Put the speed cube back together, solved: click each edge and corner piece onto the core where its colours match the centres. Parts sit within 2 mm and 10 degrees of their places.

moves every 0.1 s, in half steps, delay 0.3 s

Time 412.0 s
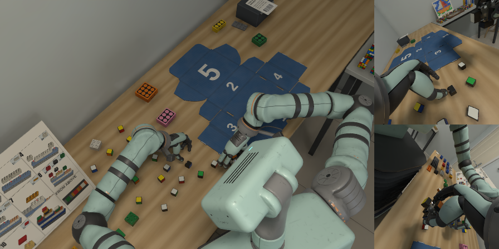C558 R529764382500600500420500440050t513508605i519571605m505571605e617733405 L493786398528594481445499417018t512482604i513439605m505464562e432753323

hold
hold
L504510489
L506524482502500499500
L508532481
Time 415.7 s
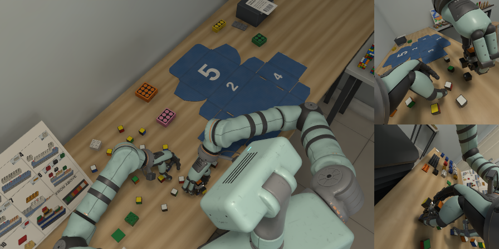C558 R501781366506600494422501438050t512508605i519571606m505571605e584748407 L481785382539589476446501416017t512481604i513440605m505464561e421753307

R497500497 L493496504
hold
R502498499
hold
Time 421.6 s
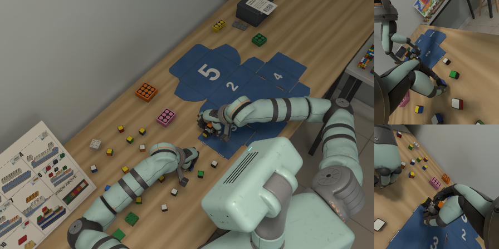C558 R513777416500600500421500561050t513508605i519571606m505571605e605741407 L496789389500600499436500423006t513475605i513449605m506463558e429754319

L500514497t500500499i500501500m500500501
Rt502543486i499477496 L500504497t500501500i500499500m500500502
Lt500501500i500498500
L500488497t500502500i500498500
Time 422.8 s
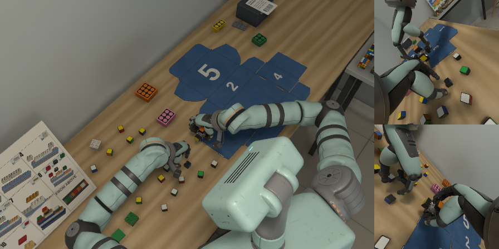C558 R503777411494600504421493561050t511508604i521570606m506571605e600744407 L489786391511599494447501415017t512482604i513440606m506464560e428753318

R463520476495500494500t506540488i497480497m498479495 L453496474490476472500
R484508487 L475498485495486484500
R495500494 L492498494498494494500
R499498498
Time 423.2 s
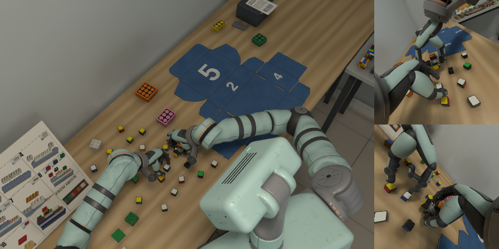C558 R487784401499600500421499561050t511508604i521570605m506571605e580750406 L475785383540591489469503405017t512482604i513440606m506464562e419754302

Rt505544485i499477496m500477494
Rt505545484m500477493
hold
Rt504545484
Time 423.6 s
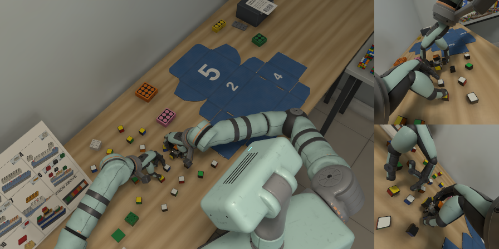C558 R485785400499600500421500561050t513508605i520571605m505571605e576751405 L473785382545589490474503404017t512482604i513440606m506464562e418754297

hold
Rt504543486i498478496m499478494
R504498499 L504496499
Rt504542487i498479496m499479494
R503496500
hold
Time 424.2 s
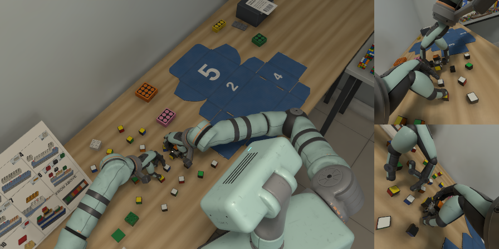C558 R485785400499600500420500561050t513508605i521570606m505571605e576751405 L473785382545589490474503404017t512482604i513440606m506464562e418754297

Rt504543486i498478496m500478494
R503498497
R506508495500502500500
R509518492502506499500
R517522486
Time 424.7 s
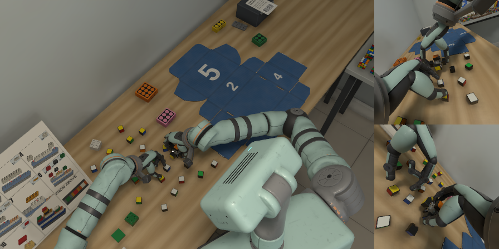C558 R485785401499600500421500561050t514508605i520571605m505571605e576751405 L474785382545589490473503404017t512482604i513440606m506464562e418754297

R522520482500502500500
R520512484500502500500
R517506486
R512502490503500503500
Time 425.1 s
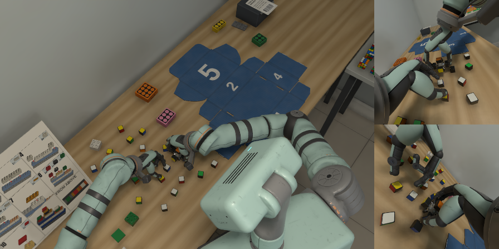C558 R487789399500600500422500563050t514508605i520570605m506571605e578754404 L474785382545589490473503404017t512482604i513440606m506464562e418754297

R511498491508500509500
R514494489516500520500
R517492486528500531500
R520492484533500537500
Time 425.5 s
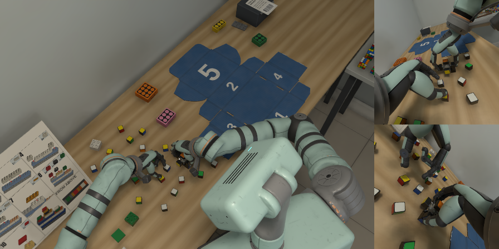C558 R491791396499600501423498563050t514508605i520571605m506571605e581756404 L474785382545589490473503404017t512482604i513440606m506464562e418754297

R522494482534500542500e557538472
R520500484532500539500e551532471
R516506485527500533500 L502498499
R511514488516500520500
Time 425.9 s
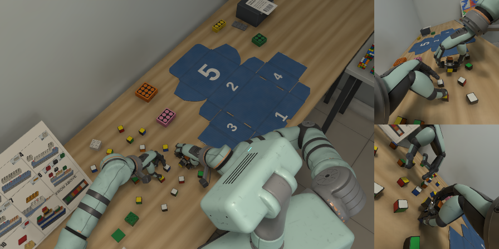C558 R493790394478596519426471561050t514508605i520571605m506571605e590763399 L474785382545589490473503404017t512482604i513440606m506464562e418754297

R508520494
R503524497i498476496m499476493
R500526500t504542484
R500524500499500498500
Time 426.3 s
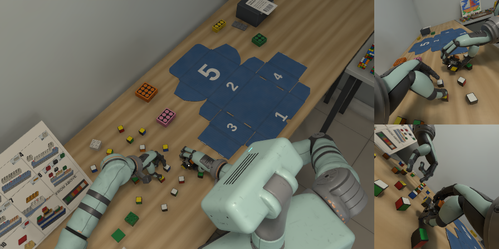C558 R496789392456582536437443552050t513509604i520572605m506572605e599769394 L474785382545589490473503404017t512482604i513440606m506464562e418754297

R500522500
R498516501
R498508501
R497498503497500497500
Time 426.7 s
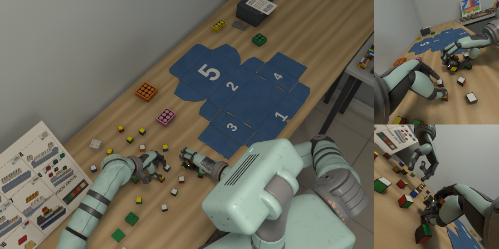C558 R496791392455581537437442552050t513514604i521577605m506577605e600770393 L474785382545589490473503404017t512482604i513440606m506464562e418754297

R497486505495500494500
R492468509489500486500e476474525
R489452509483496475500
R497450503480486470500
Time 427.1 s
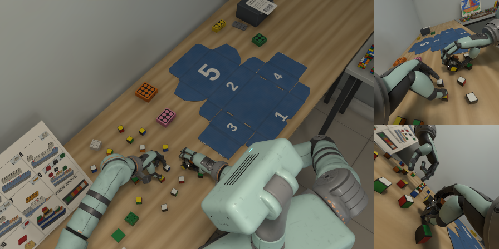C558 R496791392456582536437443553050t513514604i521576605m506576605e599770393 L474785382545589490473502404017t512482604i513440606m506464562e418754298

R506458495479474468500
R520470489483464470500
R529480484486456473500
R530486483487452475500
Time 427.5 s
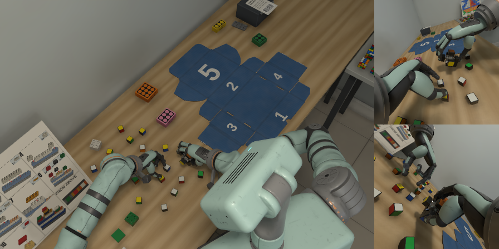C558 R495783393469592524426461555050t513511604i521574605m506574605e594761400 L474785382545589490474503404017t512482604i513440606m506464562e418754297

R529488482488450476500 L504498499
R530488480492450478500 L521498504499498496500
R532490479498448481500 L544500510496496493500
R532492479499446483500 L568502517495492491500e529528536
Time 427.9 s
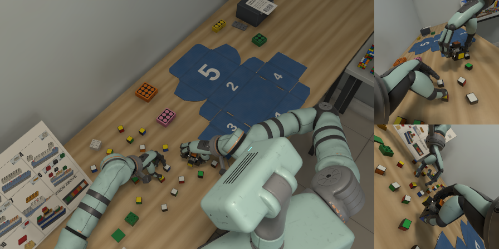C558 R501779390486599507406485531050t513511604i521574605m506574605e598744408 L474785382545589490473503404017t512482604i513440606m506464562e418754297

R534492478499446483500 L586504520496488488500
R535492477500446487500 L582504518494488487500
R535494477501446492500 L567504515497492490500
R535496477501444494500 L543502509498496494500
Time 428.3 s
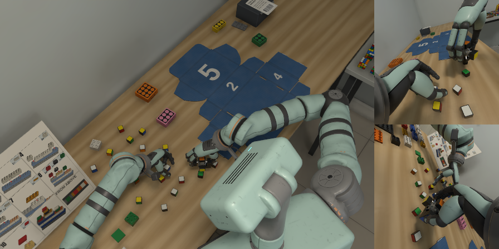C558 R508777386500600502400500492050t513511604i521574605m506574605e601733410 L483785385549586490477501403017t512482604i513440606m506464562e422757302

R535494477499444496500 L521500504
R535496477499444498500 L508498501
R536498478497444503500 L504496499
R536498478494444505500
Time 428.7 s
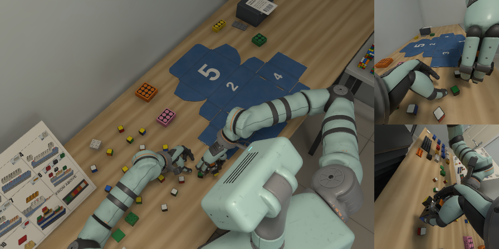C558 R516776381506600504412507452050t513511604i521574605m506574605e603729410 L498786389556582490483500401017t512482604i513439606m506464562e428762309

R535498479491448505500
R527500483493458504500t503543483i498475496m499475493
R520500486494468502500
R511500491t503542484
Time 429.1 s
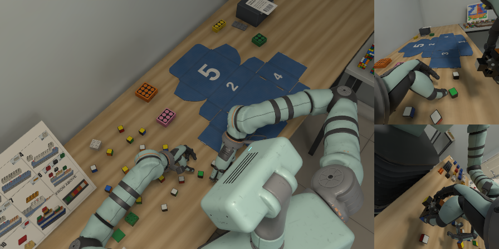C558 R524775376503600504440505420050t513511604i521574605m506574605e605729410 L499786389556582490483500401017t512482604i513439606m506464562e429763310

R505498496500496500500 L500498497
R502498499
hold
hold
